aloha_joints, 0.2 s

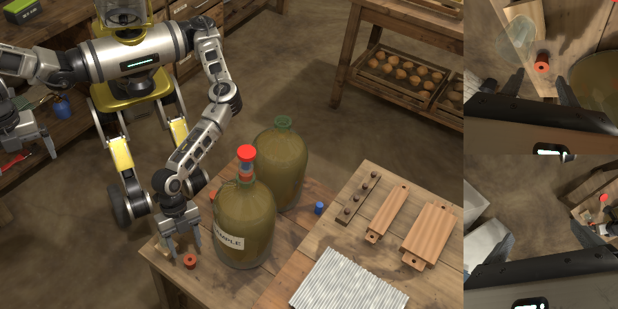R joints -13 130 27 96 129 -95 22, 381 -355 378, 0 0 -100, 0 100 0, 110. L joints 86 -7 -104 54 -108 67 -110, 580 -65 80, 40 1 -92, -4 100 0, 62. Torso joints 227. Base. Camera 1160 -209 1116, -60 29 -75, 44 90 0
[1.504, -0.119, -1.818, 0.943, -1.879, 1.169, -1.919, 0.56, -0.220, 2.260, 0.478, 1.670, 2.259, -1.662, 0.377, 1.00, 0.227, 0.000, 0.000, 0.000]

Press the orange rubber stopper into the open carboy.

[1.443, -0.162, -1.836, 0.828, -1.889, 1.115, -1.968, 0.49, -0.220, 2.260, 0.478, 1.669, 2.259, -1.662, 0.377, 1.00, 0.227, 0.000, 0.000, 0.000]
